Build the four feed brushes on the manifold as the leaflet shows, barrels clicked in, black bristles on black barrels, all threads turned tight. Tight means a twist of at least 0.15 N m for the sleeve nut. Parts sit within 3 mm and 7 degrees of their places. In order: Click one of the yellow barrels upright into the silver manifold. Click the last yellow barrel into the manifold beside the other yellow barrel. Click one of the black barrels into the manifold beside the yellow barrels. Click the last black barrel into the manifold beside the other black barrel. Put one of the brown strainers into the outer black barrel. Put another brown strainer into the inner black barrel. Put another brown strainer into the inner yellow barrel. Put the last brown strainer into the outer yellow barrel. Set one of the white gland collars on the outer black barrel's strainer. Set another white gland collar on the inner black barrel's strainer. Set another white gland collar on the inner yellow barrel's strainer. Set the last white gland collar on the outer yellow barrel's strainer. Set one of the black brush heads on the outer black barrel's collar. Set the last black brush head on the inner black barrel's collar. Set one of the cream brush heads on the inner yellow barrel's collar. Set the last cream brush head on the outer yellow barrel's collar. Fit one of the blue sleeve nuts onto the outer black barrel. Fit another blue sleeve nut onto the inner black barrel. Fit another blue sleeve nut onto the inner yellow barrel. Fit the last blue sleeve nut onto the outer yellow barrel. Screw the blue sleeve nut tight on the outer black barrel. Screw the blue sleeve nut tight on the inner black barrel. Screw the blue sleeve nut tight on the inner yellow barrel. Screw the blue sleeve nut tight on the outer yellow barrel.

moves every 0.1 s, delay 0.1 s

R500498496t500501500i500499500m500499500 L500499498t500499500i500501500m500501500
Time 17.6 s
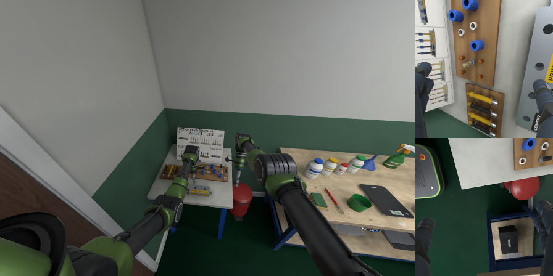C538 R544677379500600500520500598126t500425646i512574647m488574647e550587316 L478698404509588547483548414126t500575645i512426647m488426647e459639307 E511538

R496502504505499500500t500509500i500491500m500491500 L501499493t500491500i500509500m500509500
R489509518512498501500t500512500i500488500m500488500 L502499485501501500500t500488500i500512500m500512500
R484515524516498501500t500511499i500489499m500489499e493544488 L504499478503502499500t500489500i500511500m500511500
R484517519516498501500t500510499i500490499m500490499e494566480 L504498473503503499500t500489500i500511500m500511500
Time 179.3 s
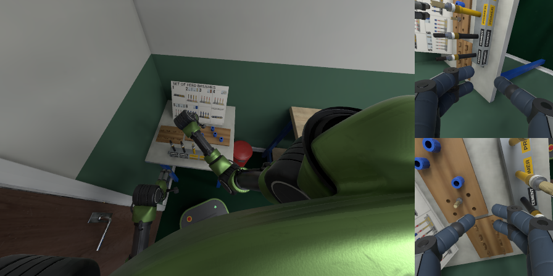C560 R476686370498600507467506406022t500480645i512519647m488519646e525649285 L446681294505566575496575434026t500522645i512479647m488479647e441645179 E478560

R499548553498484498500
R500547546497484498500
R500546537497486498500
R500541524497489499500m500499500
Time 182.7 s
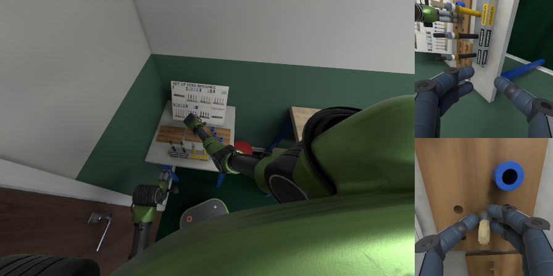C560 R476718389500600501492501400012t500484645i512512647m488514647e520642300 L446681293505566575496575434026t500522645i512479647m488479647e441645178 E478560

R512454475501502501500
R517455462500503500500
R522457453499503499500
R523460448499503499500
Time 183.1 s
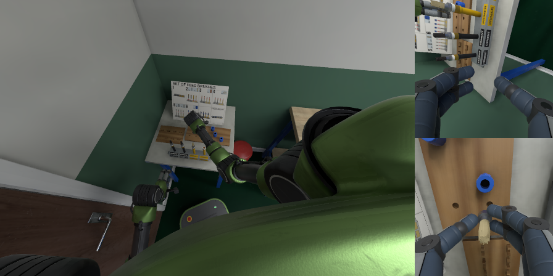C560 R480703379499600502489502401012t500484645i512512647m488514647e527648289 L446681293505566575496575434026t500522645i512479647m488479647e441645178 E478560

R524462446500503500500
R524464445500503500500
R523466444501503500500
R520469444501503500500
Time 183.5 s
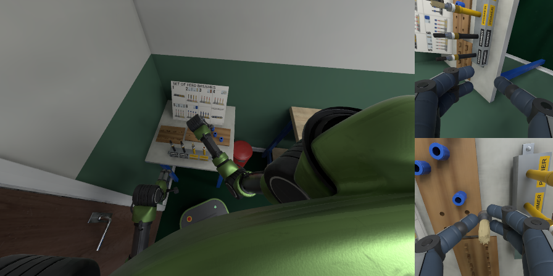C560 R488691362499600503486502401012t500484645i512512647m488514647e535653274 L446681294505566575496575434026t500522645i512479647m488479647e441645179 E478560

R517474448500504500500
R513480454499504500500
R509488463497504499500
R505495472497504499500
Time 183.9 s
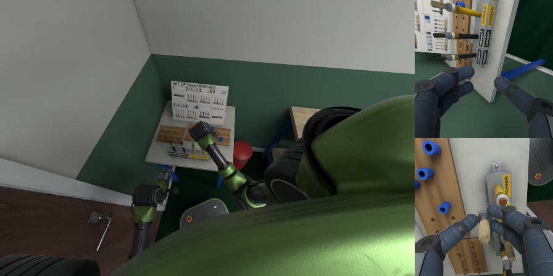C560 R492684347499600503481503402012t500484645i512512647m488514647e542654264 L446681294505566575496575434026t500522645i512479647m488479647e441645179 E478560

R503499483497503499500
hold
hold
hold
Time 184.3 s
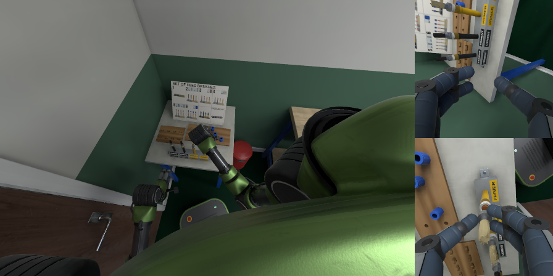C560 R493684342500600500479500402012t500484645i512512647m488514647e543654263 L446681294505566575496575434026t500522645i512479647m488479647e441645179 E478560

hold
R500504499500500499500
R500509499500500498500
R500512499
R500514499
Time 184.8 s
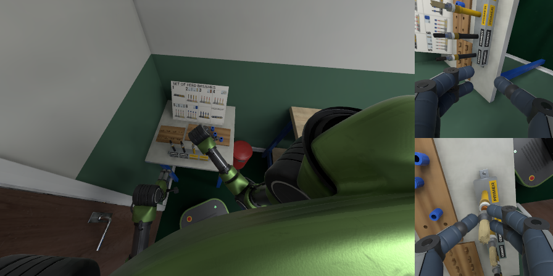C560 R493685342501600500479500402012t500484645i512512647m488514647e543654263 L446681294505566575496575434026t500522645i512479647m488479647e441645179 E478560

R500514499
R500513499
hold
R501504499
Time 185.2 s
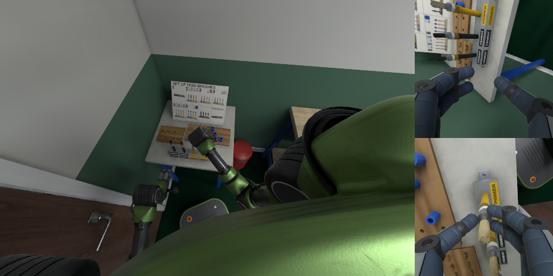C560 R493690342502600500479500402012t500484645i512512647m488514647e544654262 L446681294505566575496575434026t500522645i512479647m488479647e441645179 E478560

hold
hold
hold
hold
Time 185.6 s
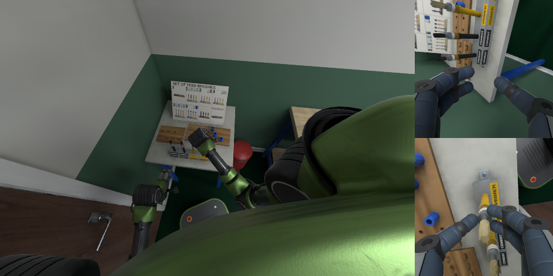C560 R493690342502600500479500402012t500484645i512512647m488514647e544654262 L446681294505566575496575434026t500522645i512479647m488479647e441645179 E478560

Rm500498500
R500499499500499500500t500501500m500499500
R500491499t500499500i500501500m500501500
R500480499t500498500i500503500m500502500
R500464500501499501500t500496500i500504500m500504500
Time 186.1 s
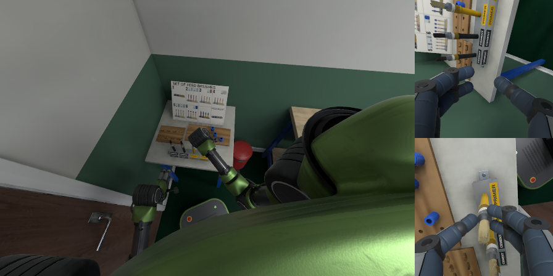C560 R493688342502600500480500402014t500483645i512513647m488515647e544654262 L446681294505566575496575434026t500522645i512479647m488479647e441645179 E478560

R500454503503498501500t500495500i500507500m500506500
R499459520506496502500t500494500i500509500m500508500
R497475540508493503500
R495500553508492503500
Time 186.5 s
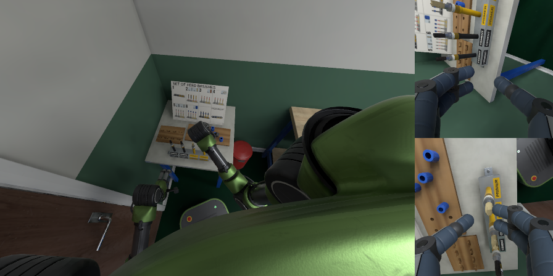C560 R492676348500600505484505401028t500477646i512522647m488522647e541654266 L446681294505566575496575434026t500522645i512479647m488479647e441645179 E478560

R492521558506492502500
R492537556503492501500
R492545552500492500500
R493551548499492499500
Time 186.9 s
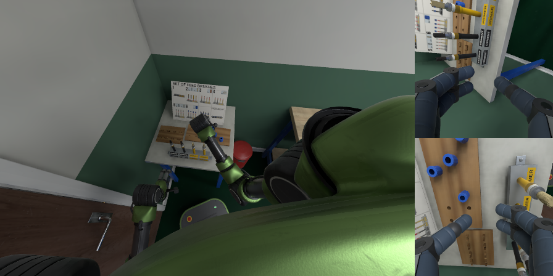C560 R490685366498600509493509401030t500476646i512523647m488523647e536653274 L446681294505566575496575434026t500522645i512479647m488479647e441645179 E478560

R494553544498492498500
R496553535497493498500
R497550526497493499500
R499543515497495499500
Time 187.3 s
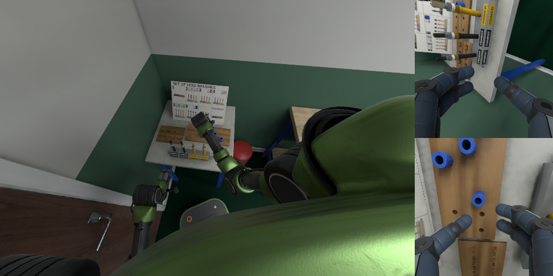C560 R488704380500600505502505400031t500476646i512524647m488523647e532650284 L446681293505566575496575434026t500522645i512479647m488479647e441645178 E478560

R500535508497496500500
R500522502
hold
hold
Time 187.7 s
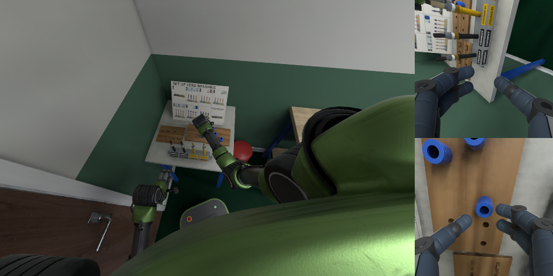C560 R488711381500600502505502400031t500476646i512524647m488523647e530649287 L446681293505566575496575434026t500522645i512479647m488479647e441645178 E478560

hold
hold
R502509499
R503517500
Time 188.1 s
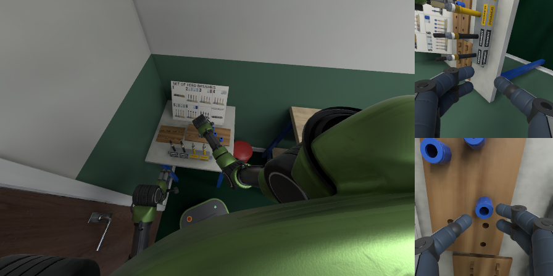C560 R488712381500600502505502400031t500476646i512524647m488523647e530649287 L446681294505566575496575434026t500522645i512479647m488479647e441645178 E478560

R503521500
R501519500
R501513499
hold
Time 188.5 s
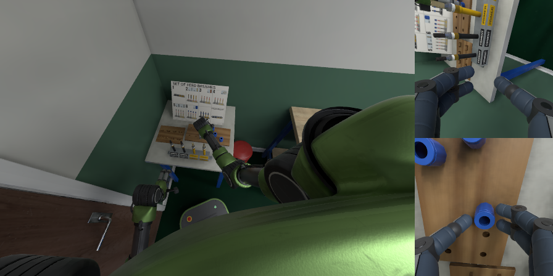C560 R488718381500600502505502400031t500476646i512524647m488523647e530649288 L446681293505566575496575434026t500522645i512479647m488479647e441645178 E478560

hold
hold
hold
Rt500505500i500495500m500494500
hold
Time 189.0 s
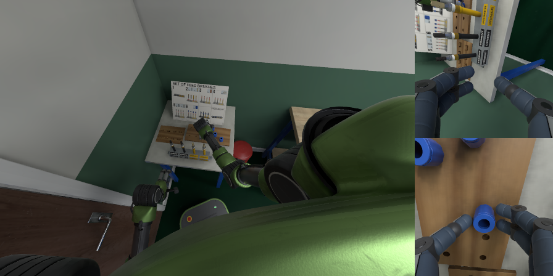C560 R488719381500600502505502400029t500477645i512523647m488522647e530649288 L446681294505566575496575434026t500522645i512479647m488479647e441645178 E478560

R500499499t500505500i500495500m500494500
Ri500495500
Rt500500499i500495500m500499499
Ri500495500
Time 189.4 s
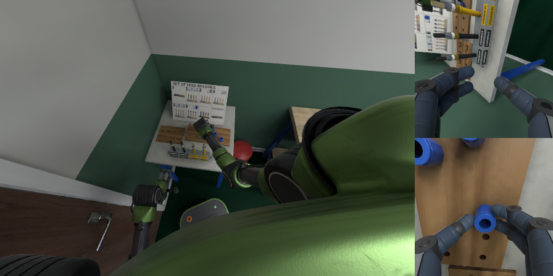C560 R488719381500600502505502400021t500479646i512517647m488519647e530649288 L446681293505566575496575434026t500522645i512479647m488479647e441645178 E478560

Rt500504499i500498499m500496499
Rt500509498i500497498m500493498
Rt500510497i500496498m500493498
Ri500495498m500493498
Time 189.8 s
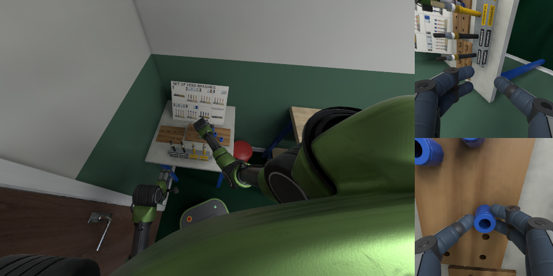C560 R488719381500600502505502400019t500481645i512517647m488518647e530649287 L446681293505566575496575434026t500522645i512479647m488479647e441645178 E478560

R501495499i500494498m500492498
R501487500
R498475497500499500500
R492463493500497500500
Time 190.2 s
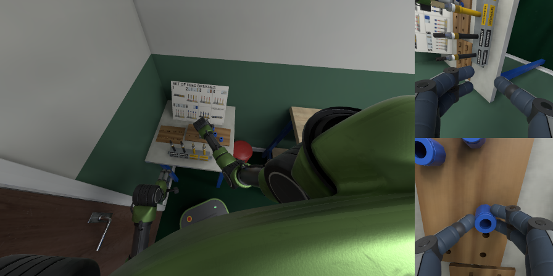C560 R488715381500600502505502400019t500481645i512517647m488518647e530649287 L446681293505566575496575434026t500522645i512479647m488479647e441645178 E478560

R483455487500494500500t500508498i500493498m500491497
R473452480500492500500
R464452474500490500500t500509497i500493497
R459453471500489500500t500511496i500492497m500490497
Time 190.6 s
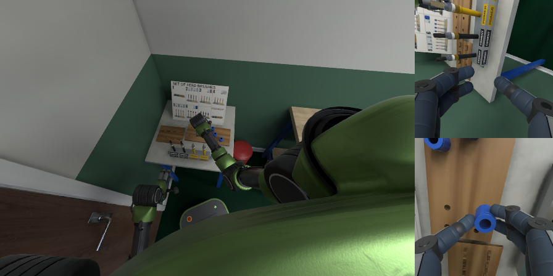C560 R480701376499600503513503401019t500481645i512516646m488518647e530650284 L446681293505566575496575434026t500522645i512479647m488479647e441645178 E478560

R456454470500488501500
R455455470500488501500
R455455471500488501500
R455456470501487501500
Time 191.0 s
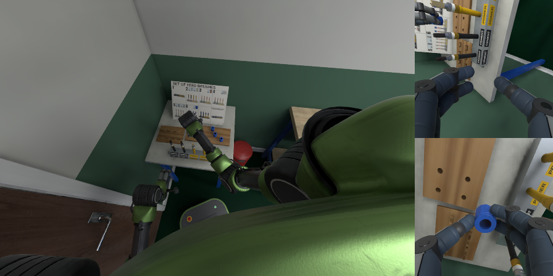C560 R466686367498600503526503404019t500481645i512516646m488518647e526649283 L446681294505566575496575434026t500522645i512479647m488479647e441645179 E478560

R455458469501486500500
R456461467501485500500
R458468467500484499500
R461479468499485499500
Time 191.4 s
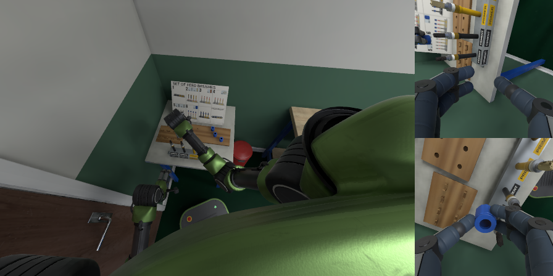C560 R451673356498600504542505409019t500481645i512516646m488518647e520648284 L446681294505566575496575434026t500522645i512479647m488479647e441645179 E478560

R468491472499487499500
R477503480498490500500
R487508487498493500500
R494507493
